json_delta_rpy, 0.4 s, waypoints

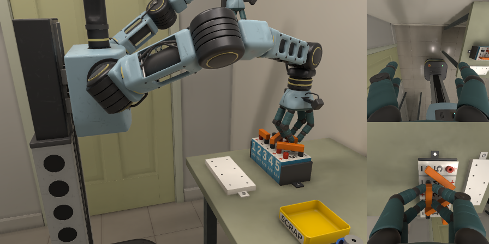R 543 -279 108, -4 0 -100, -100 -1 4, 6, tips 19 -9 129, 19 14 130, -19 13 130, -19 -10 130. L 549 152 361, 0 0 -100, 0 -100 0, 112, tips 19 66 131, 19 -66 131, -19 -66 131, -19 66 131. Base. Camera 55 -945 434, 24 91 -34, 96 -26 -2

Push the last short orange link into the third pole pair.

{"right": {"position": {"x": -0.3, "y": -0.5, "z": -11.2}, "rotation": {"roll": 0.0, "pitch": 0.2, "yaw": -0.1}, "grip": 0.00, "thumb": {"thumb_x": -0.1, "thumb_y": 29.0, "thumb_z": -19.7}, "index": {"index_x": 0.0, "index_y": -42.3, "index_z": -33.2}, "middle": {"middle_x": 0.0, "middle_y": -42.5, "middle_z": -35.0}, "ring": {"ring_x": 0.0, "ring_y": 39.7, "ring_z": -33.6}}, "left": {"position": {"x": 0.7, "y": -0.4, "z": -0.4}}, "base": {"forward": 0.0, "left": 0.1, "turn_left": 0.0}}
